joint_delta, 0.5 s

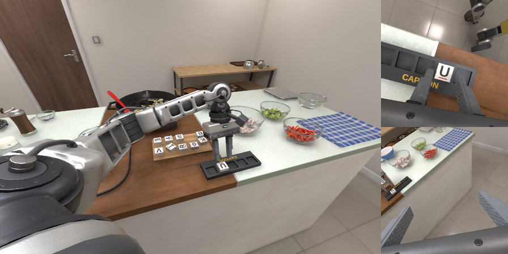R joints 1 76 70 142 -67 93 33, 277 -279 347, 75 33 -57, 38 -92 -4, 110. L joints 60 47 -50 88 -92 102 -80, 462 240 68, -13 -29 -95, -90 43 -1, 37. Torso joints 437. Base. Head 43 33. Camera 105 60 430, 62 57 -54, 68 -73 0

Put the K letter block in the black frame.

L482589534558416413852500 B500500500
